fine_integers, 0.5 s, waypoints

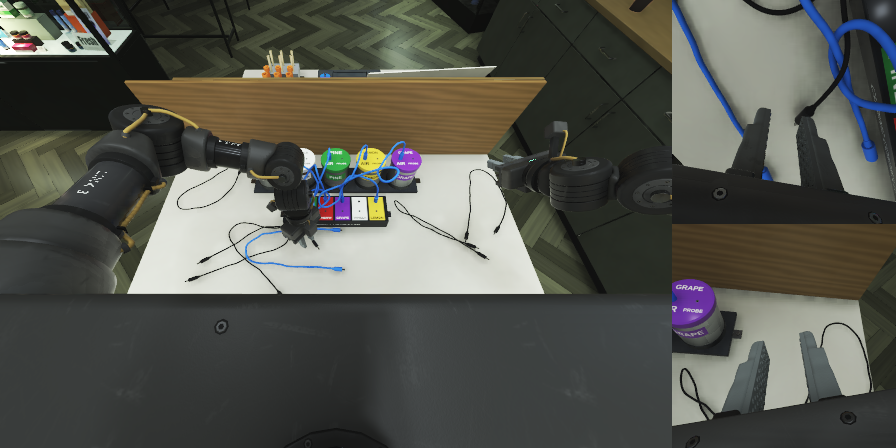R 517 -419 269, 80 0 -60, 19 -95 25, 28. L 388 91 59, -14 -5 -99, 79 -60 -8, 24. Base. Head 0 63. Camera 114 0 707, 46 0 -89, 0 -100 0
51710,-41939,26865,26520,4261,13240,2772,38815,9098,5940,-27902,-13950,2291,2409,0,0,0,5,10971

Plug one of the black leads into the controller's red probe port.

51764,-41919,26902,26521,4266,13246,2772,40216,7299,5940,-29586,-10836,378,2409,-3,0,5,-2,10966
